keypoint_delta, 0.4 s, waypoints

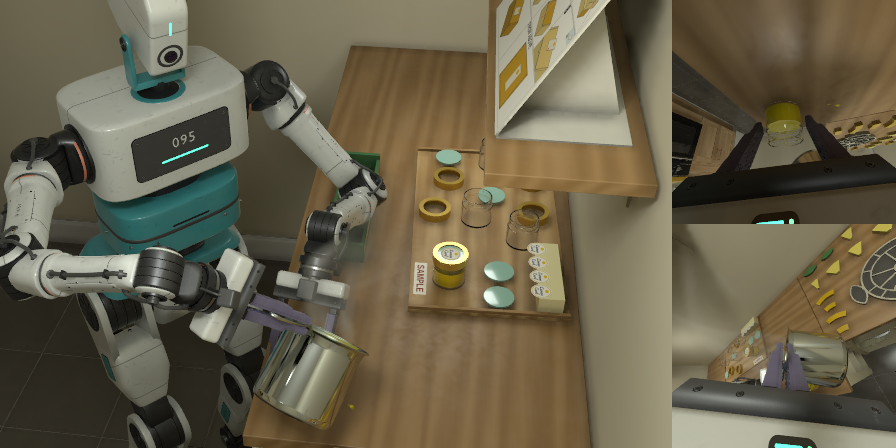R -66 995 1034, 70 65 29, -43 72 -55, 6. L -87 1247 1182, -22 71 -67, 95 0 -31, 78. Base. Camera 1290, -1 61 79, 100 1 0

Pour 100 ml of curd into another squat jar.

R499497501498502498504493505 L520450540508500498492500502 B500500500
